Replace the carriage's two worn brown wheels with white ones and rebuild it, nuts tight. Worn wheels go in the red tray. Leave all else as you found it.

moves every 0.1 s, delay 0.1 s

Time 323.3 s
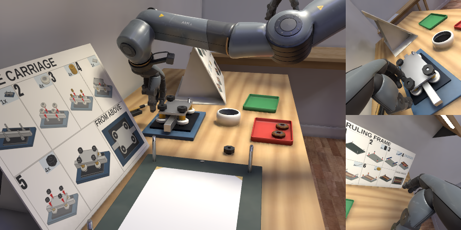C519 R607522592501600500427501568096t517487622i529606623m506607625r482607621e705513596 L494573492500600500475500403034t517477623i526423626m506429625r487459567e567522438

L520501508
L506501531i500500501m500509498
L491501527i500498501m500504499
R500501503 L481500510m500501500
L478498506i500499500m500499500
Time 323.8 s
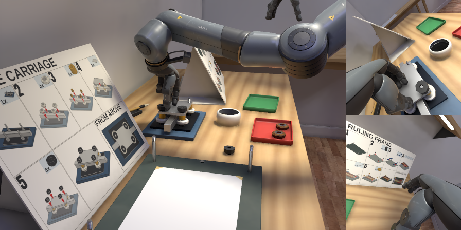C519 R607522591500600500427500568096t517487622i529606623m506607625r482607621e705513596 L502573497501600500475500403031t519478623i526430625m506430624r487459567e571526436

R500500500 L479499511t493496500
R499501501 L486500502t494492499
L495500488t496491499
L507499484t499495499
L513499489t501500500
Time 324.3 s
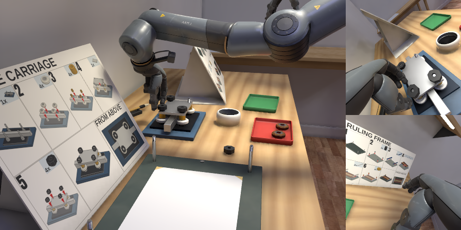C519 R607522592501600500427501568096t517487622i529606623m506607625r482607621e705513596 L493573497501600500475500403031t515477623i526429625m506429624r487459567e566520443

R500499497 L510500494t502501500
L503501498
R498501501 L500501500t501501500
hold
R500499500 L500499500500497500500
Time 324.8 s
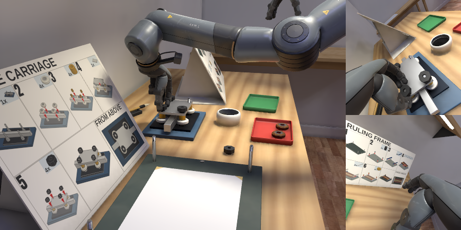C519 R608522591500600500427500568096t517487622i529606623m506607625r482607621e705513596 L497573494500600500475500403031t516477623i526429625m506429624r487459567e568523437

L501499500500480500500
L501499500500463500500
L502499500500456501500
R501500500 L501499502500455501500
L502500503500454501500
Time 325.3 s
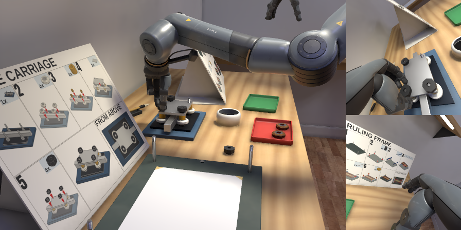C519 R607522591500600500427500568096t517487622i529606623m506607625r482607621e705513596 L497573494501600499521499402031t517477623i526429625m506429624r487459567e577531429

L501500502500454501500
L501500502500454501500
L501500502500454502500
L500500502499455502500
L500500502499454501500
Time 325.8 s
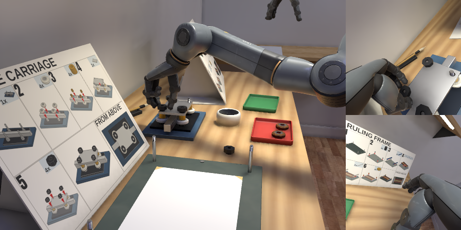C519 R608522591500600500427500568096t517487622i529606623m506607625r482607621e705513596 L497572494501600501588500453031t517477623i526429625m506429624r487459567e590542430

L500500502499454501500
L500499502499457501500
L500499501499473501500
hold
hold
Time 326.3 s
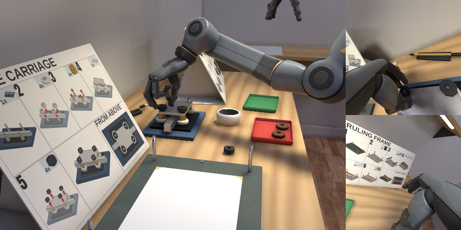C519 R608522592500600500427500568096t517487622i529606623m506607625r482607621e705513596 L497572495499600501596500527031t517477623i526429625m506429624r487459567e592546448

hold
hold
hold
Lt500496500i499505500m500505500
L499500499
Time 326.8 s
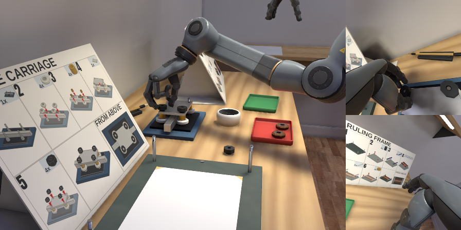C519 R608522591500600500427500568096t517487622i529606623m506607625r482607621e705513596 L497572494499600500596500527031t517477623i526429625m506429624r487459567e592546448

L499500498t500496500i499506500
Lt500497500i500503500m500498500
L501500500500501499500t500501500m500501500
L501502500500503499500t501491498i500506498m500505498r500500499
L500504500500507500500t502482494i499511496m500511496r500500497
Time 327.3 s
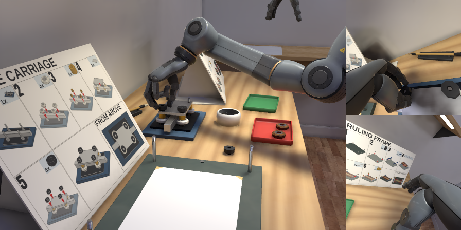C519 R608522591500600500427500568096t517487622i529606623m506607625r482607621e705513596 L497572494500600500597500526024t517474623i525434625m506432625r487459566e592546447

L501506499500513500500t502481494
L501506499500524499500t502479494i499511497m500509497r500500497
L501507499500538499500t502478493i499512497m500510497r500500497
L501507499500547499500t502477492i499513496m500511496
L501507498500550498500r500500497
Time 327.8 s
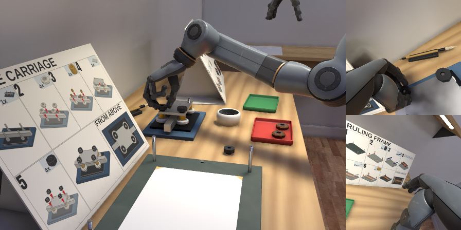C519 R608522591500600500427500568096t517487622i529606623m506607625r482607621e705513596 L497573494499600500598501480019t517471623i525435624m506435624r487459562e591544435

L500507498500550498500
L500508497500550498500t502477492r500500497
L500508497500550498500
L499507497500550498500
L499507497500547498500r500499498
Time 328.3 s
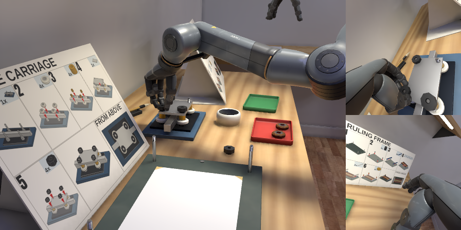C519 R608522591500600500427500568096t517487622i529606623m506607625r482607621e705513596 L497573494499600500540500409019t517471623i525436624m506435623r487459558e578531426

L499507497500533499500
L499507498500520499500
L499507498499514499500
L499507498499513499500
L499507498499513499500
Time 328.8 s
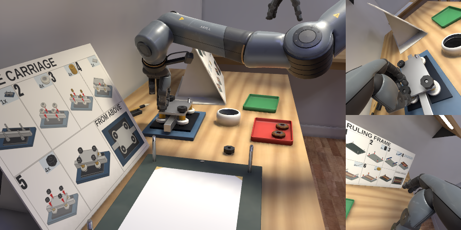C519 R608522591500600500427500568096t517487622i529606623m506607625r482607621e705513596 L498573494500600501492500400019t518471623i525436624m506435623r487458557e571524432

L498507498499513499500
L499506497499512499500
L499506497499512500500
L498507497499513500500
L498507497499513499500
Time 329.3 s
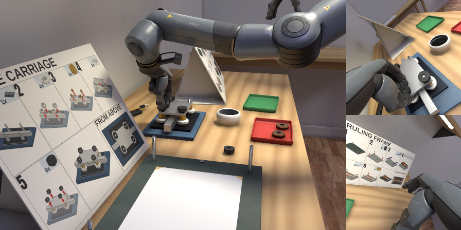C519 R608522591500600500427500568096t517487622i529606623m506607625r482607621e705513596 L497573494500600501470501404019t518471623i525435624m506435624r487458557e567521436

L499506497499513499500t500477492r500499500
L498506497499513500500
L498507498499513500500
L498507497498513500500
L498506497498513500500
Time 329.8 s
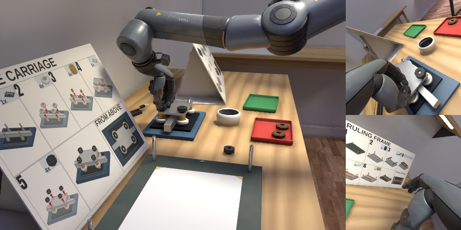C519 R608522591500600500427500568096t517487622i529606623m506607625r482607621e705513596 L497573494500600501448501415019t517470622i525435624m506435624r486457556e563515445

L498506497499511499500
L498506497499507499500
hold
hold
L499501499500500500500t501479493m500511496
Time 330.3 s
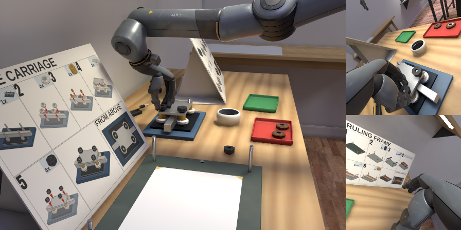C519 R608522591500600500427500568096t517487622i529606623m506607625r482607621e705513596 L497573494501600501435501424019t517470622i525435624m506434624r486457556e560510453

L499500500499499500500t500490497i500506498m500506498
L500500501t501500500i500499500m500501500
L500499500t500501500m500499500
Lt500501500i500499500m500498500
L500500500t500501500i500499500m500498500
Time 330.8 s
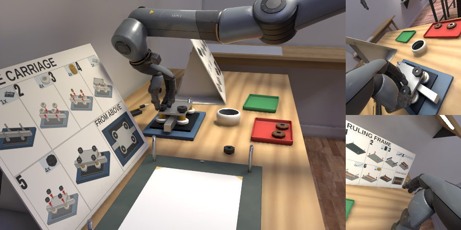C519 R608522591500600500427500568096t517487622i529606623m506607625r482607621e705513596 L497573494501600500435501424022t517472623i525433625m506433624r486457556e560511451

L500500500499497500500t500502500i500498500m500497500
L500501501499482501500t500502500i500498500
L501502501500466501500m500499500
L502501499501458500500t500501500m500501500
L502500499501456500500
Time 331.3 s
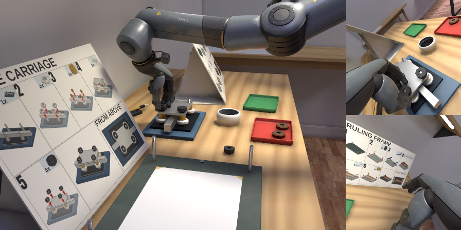C519 R607522591500600500427500568096t517487622i529606623m506607625r482607621e705513596 L497573494500600499465499406028t517475623i526430625m506430624r486457557e567522436

L501500500501455501500t500501500r500501503
L501500502501456501500m500499500r500501505
L502500502501456501500t500502500m500499500r500501505
L501500501501456501500t500502501i500499500r500501505
L501501501500456501500r500501505e525523502
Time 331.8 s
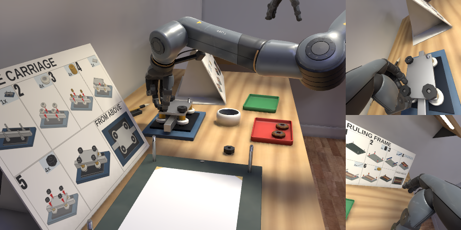C519 R608522591500600500427500568096t517487622i529606623m506607625r482607621e705513596 L497573494501600499539499408029t517476623i526430625m506430624r487458561e579531424

L501500502500459501500
L501500502500475501500
L501500501500491501500r500500501
hold
Lr500500501
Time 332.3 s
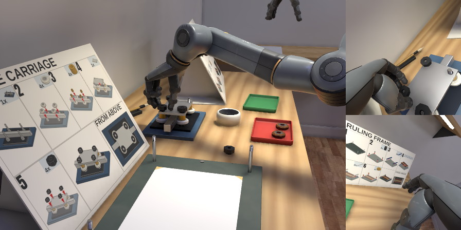C519 R608522591500600500427500568096t517487622i529606623m506607625r482607621e705513596 L498573494500600501583500444031t517477624i526429625m506430624r487459566e588540426

hold
hold
hold
L500501500
hold
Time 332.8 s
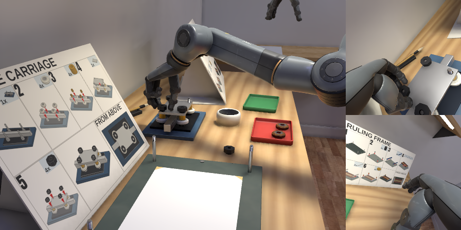C519 R608522591500600500427500568096t517487622i529606623m506607625r482607621e705513596 L498573494500600500583500444031t517477624i526429625m506430624r487459567e588540426

hold
hold
Lt500497500i500503500m500502500
Lt500494500i500505500m500504500
L499500500m500504500
Lt500495500i500505500m500499500
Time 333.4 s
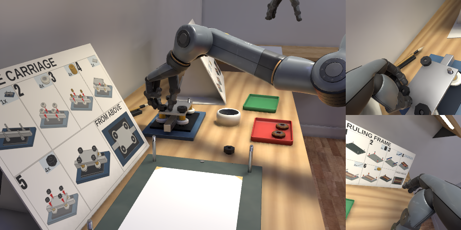C519 R608522591500600500427500568096t517487622i529606623m506607625r482607621e705513596 L498573494500600500583500444025t517474624i525432625m506432624r487459567e588540426

L499500499t500499500i500501500m500501500
L500502499500501500500t501489497i500504499m500505499r500500499
L500504499t502480493i499509497m500510497r500500497
L500505499t502481494
L499506500t502480493i499510497m500509496r500500497
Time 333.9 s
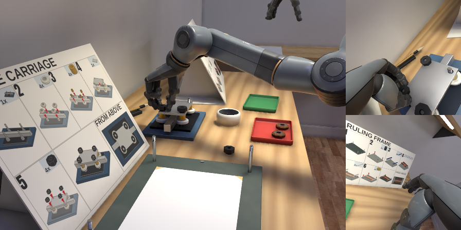C519 R608522591500600500427500568096t517487622i529606623m506607625r482607621e705513596 L498574494500600501582501443020t517471623i525435624m506434624r487459565e588539426

L499506500t502478492i499511496m500510496r500500497
L499506499499501499500t503475491i499512496m500511496r500500497
L499507499r500500497
L499507499500501500500r500500497
L500507499500503500500i499511497
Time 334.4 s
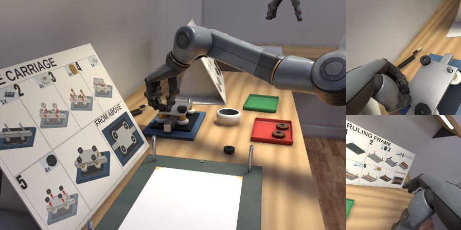C519 R608522591500600500427500568096t517487622i529606623m506607625r482607621e705513596 L498574494500600500581500442019t517471623i525435624m506434624r487459560e587539426

L499507499500505499500r500499497
L499507499500508499500
L499507499499511499500
L499507499499513499500t502476491m500510496r500499499
L500507499500514499500
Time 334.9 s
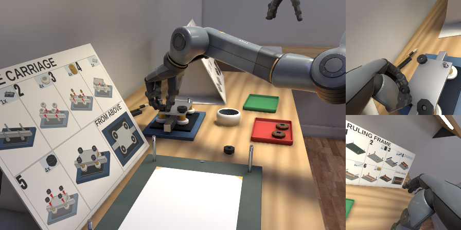C519 R608522591500600500427500568096t517487622i529606623m506607625r482607621e705513596 L497574494499600500572500431019t518470623i525435624m506435624r487458557e586538425

L500507499500514499500
L499507499500513499500
L500507500499510499500t499476491i499512496
L500506500499506499500
L500506500500505499500
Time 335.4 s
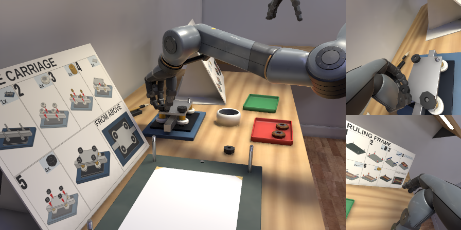C519 R608522591500600500427500568096t517487622i529606623m506607625r482607621e705513596 L498574494499600500556501417019t519470623i525435624m506435623r486458556e583534423

L499507499500505499500
L499506500499505499500
L500506500499505499500
L500507500500505499500
L499507500500505500500
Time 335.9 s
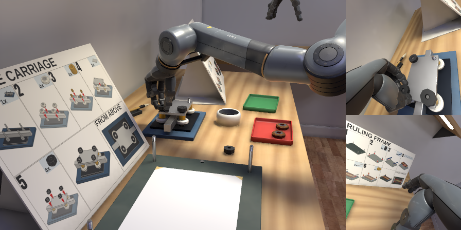C519 R608522591500600500427500568096t517487622i529606623m506607625r482607621e705513596 L498574494500600500548501413019t518470623i525435624m506435623r486458556e581533423

L499507500499505500500
L499506500499505499500t498477492
L499506499500505499500
L500507499500506499500
L500507499499509499500
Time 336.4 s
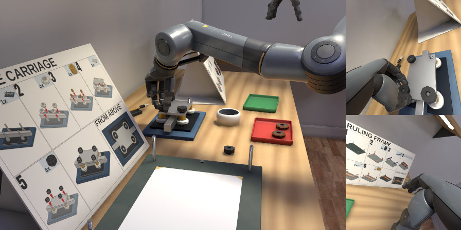C519 R608522591500600500427500568096t517487622i529606623m506607625r482607621e705513596 L497574494500600501541501409019t518470623i525435624m506435623r486458556e580532423

L500506499499511499500
L499506499499510499500
L499501500500499500500
L499501500500495500500
hold
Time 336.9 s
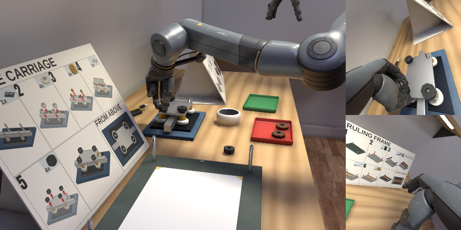C519 R608522591500600500427500568096t517487622i529606623m506607625r482607621e705513596 L497574494500600501533501406019t516470623i525435624m506435623r486458556e578530424

hold
hold
L499501500500506500500
L498501500500512500500t501471488i499515496m500511496
L498501499500514500500t501469487i499515495m500512495
L498501499500514500500
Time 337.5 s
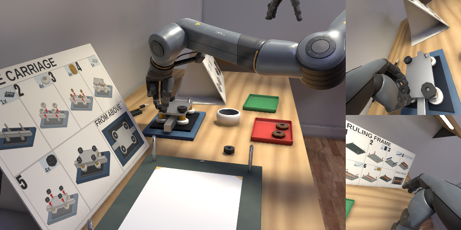C519 R608522591500600500427500568096t517487622i529606623m506607625r482607621e705513596 L497574494500600501523501403018t516470623i525435624m506435623r486458556e576528425

L499501500500509500500i499516494
hold
hold
L499501500499505500500
L499501500499510500500
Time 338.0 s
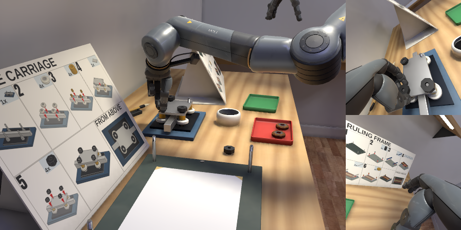C519 R608522591500600500427500568096t517487622i529606623m506607625r482607621e705513596 L497574494500600501513501401018t516470623i525435624m506435623r486458556e575527426

L498501500500511500500
L498501499500510500500
L499501499500507500500
L499501500
hold
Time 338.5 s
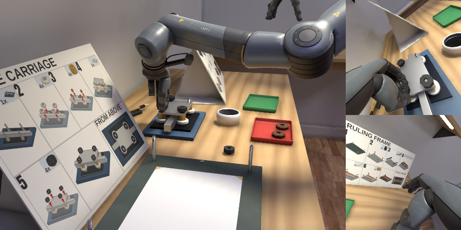C519 R608522591500600500427500568096t517487622i529606623m506607625r482607621e705513596 L497574494500600501497501400018t516469623i525435624m506435623r486458556e572525429

hold
L498499500499500500500t500484495i499508498m500506498
L498497501t500501500i500501500m500501500
L498497501499500501500i500499500m500499500
Lt499501500i500499500m500498500
Lt499501500i500498500m500498500
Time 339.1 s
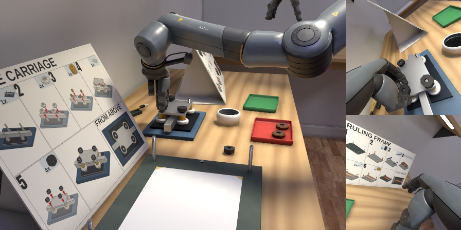C519 R608522591500600500427500568096t517487622i529606623m506607625r482607621e705513596 L497574494500600500497500400022t517472623i525433624m506434624r486458556e572525429

L499498500500503500500t499502500i500498500m500497500
L499499500500517500500m500498500
L500500500500529499500m500500499
L500500500500522499500m500501500
L500500500500508500500t500502500r500500501
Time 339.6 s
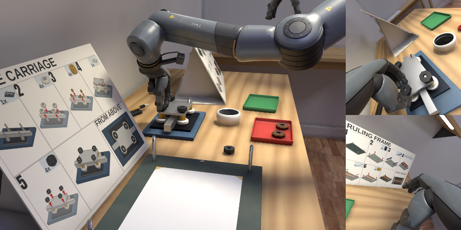C519 R608522591500600500427500568096t517487622i529606623m506607625r482607621e705513596 L497573494500600500470500405027t516474623i526430624m506432623r486458556e566520437

Lt501503500m500499501r500501505
Lm500498501r500502506
Lr500502507
Li500499500r500501505
Lm500499500r500500504
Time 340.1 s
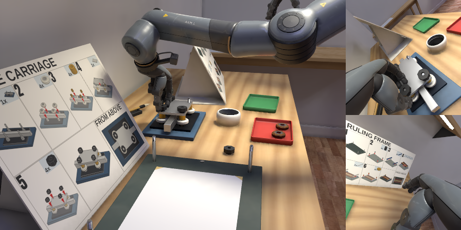C519 R608522591500600500427500568096t517487622i529606623m506607625r482607621e705513596 L497573494500600500467500405030t517477623i526430624m506430624r487460564e566519437

L500501500
hold
L500500500
hold
hold
Lt500496500i500504500m500504500
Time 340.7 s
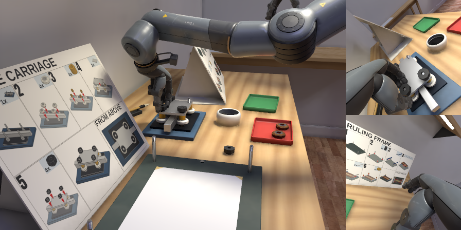C519 R608522591500600500427500568096t517487622i529606623m506607625r482607621e705513596 L497574494500600500467500405031t517477623i526429624m506429624r487460566e566519438

hold
Li500504500m500504500
Lt500497500i500499500m500504500
Lm500505500
Lt500501500i500501500m500500499
Lt501489497i499508498m500505497r500500499
Lt502478493i499513497m500510496r500500497
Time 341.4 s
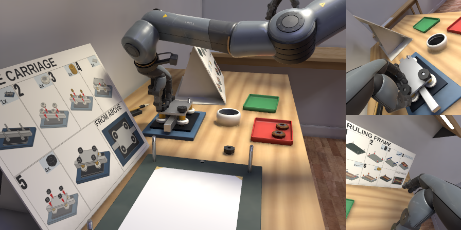C519 R608522591500600500427500568096t517487622i529606623m506607625r482607621e705513596 L497573494500600500467500405024t517473623i526431625m506434625r487460566e566519438

L501500500499490500500t502481494i499511497
L503500501500471500500t502479493i499512497m500511496r500500497
L504500501500458501500t503479493r500500497
L503500501501455501500t505475491i499512496m500511495
L502501502501454501500t508472489i499513496m500514494r500500497
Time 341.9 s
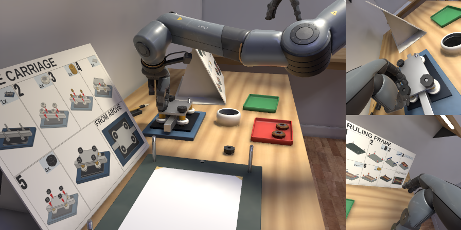C519 R608522591500600500427500568096t517487622i529606623m506607625r482607621e705513596 L497573494500600499512499401019t513471622i525435624m506435624r487459562e576528425

L501500502500454500500t509469487i499514495m500516493e526522490
L502500503500454500500t509469487r500499497
L502500503500454501500i499515495
L502500504500454501500t509470487r500499498
L501500504500454501500
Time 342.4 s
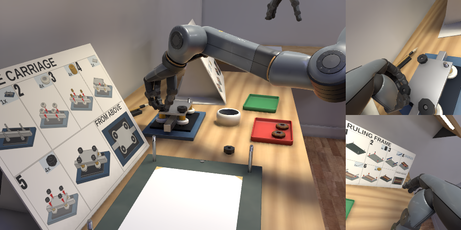C519 R607522591500600500427500568096t517487622i529606623m506607625r482607621e705513596 L497573494501600500584499446018t515470622i525435624m506435624r487459558e587539426

R501500501 L501500505500454501500
L501500505500454501500r500499499
L501500505499465501500
L501500505499483501500
hold
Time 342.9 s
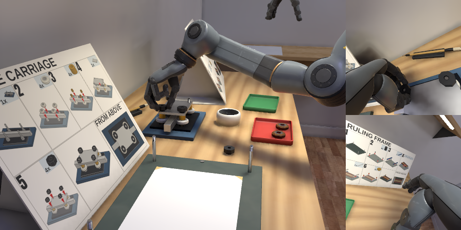C519 R608522591500600500427500568096t517487622i529606623m506607625r482607621e705513596 L497574494500600500598500518018t516470622i525434624m506435624r486457557e590544441

hold
hold
L500497504t503484495i499508498m500508497
L500494503t499500500i500501500m500501500
L500494503500500500500t500501500i500499500m500499500
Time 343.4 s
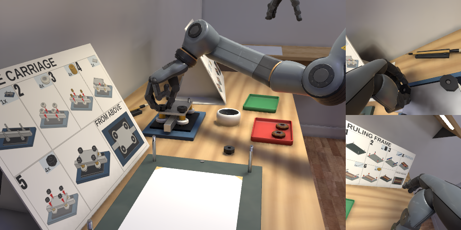C519 R608522591500600500427500568096t517487622i529606623m506607625r482607621e705513596 L497574494500600500598500519019t516470622i525434624m506435624r486457557e590544441

Lt501501500i500499500
L501496502t501501500i500498500m500499499
Lt500502500i500497500m500499499
Lt500503500m500499499
R499500499 L500501499i500499500m500499499
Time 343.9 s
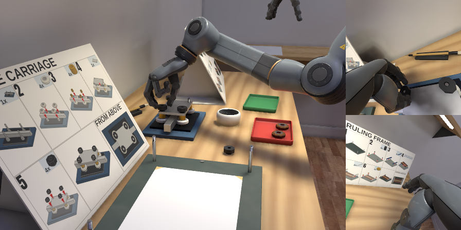C519 R608522591500600500427500568096t517487622i529606623m506607625r482607621e705513596 L497572495500600500598500519025t516472623i526431625m506431625r486457557e589544442

hold
hold
Lt500502500r500501503
R500500500 Lm500500501r500502506
L500500501t501502501i500499500r500502507
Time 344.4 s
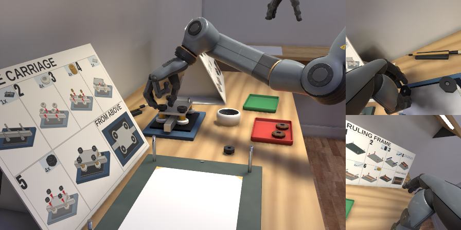C519 R608522591500600500427500568096t517487622i529606623m506607625r482607621e705513596 L497572494500600500598500519028t516475623i526430625m506430624r487458557e589544441

Lr500501506
R501500500 Lt501497501i500505500m500504500r500500505
L499500499t500496500i500505500m500505500r500500503
L499500499500501500500t500495500i500505500m500505500
Lt500496500i500504500m500499500
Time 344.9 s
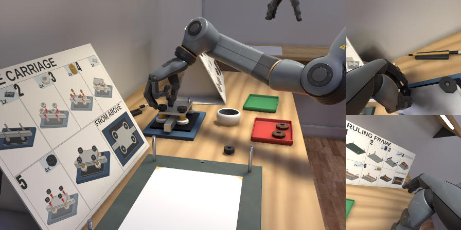C519 R608522591500600500427500568096t517487622i529606623m506607625r482607621e705513596 L497572494500600500598500519024t517474624i525434625m506432625r487460567e589544441

L500500499500502500500t500496500
L500501499500503500500t500496499i500502499m500504499
L500503500500505500500t501487496i499507498m500509497r500500497
L501505500500508499500t502481494i499510497m500512496
L501506499500509499500t502479493i499511497m500511496r500500497
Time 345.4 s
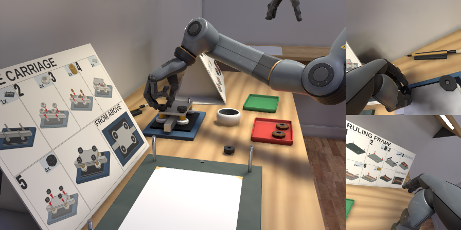C519 R608522591500600500427500568096t517487622i529606623m506607625r482607621e705513596 L497572494500600500599500514020t517472623i525436624m506434624r487460566e589544440

R499500500 L500506499500509500500t502477492i499512496m500512496r500500497
L500506499500509499500t502476491m500512495r500500497
L500507499500509499500r500500497
L500507499500509499500r500500497
L500507499500509499500
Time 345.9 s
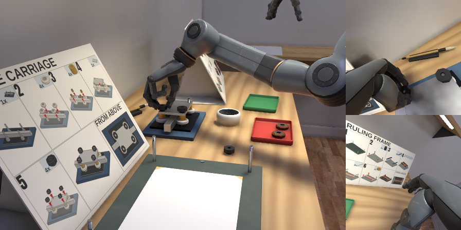C519 R608522591500600500427500568096t517487622i529606623m506607625r482607621e705513596 L497573494499600500600501495018t518470623i525437624m506435624r487460561e589543435

L500507499500509499500r500499497
L500507499500509499500
L500507499500509499500
L500508499500509499500t501476491m500511496r500499499
L500508499500509499500
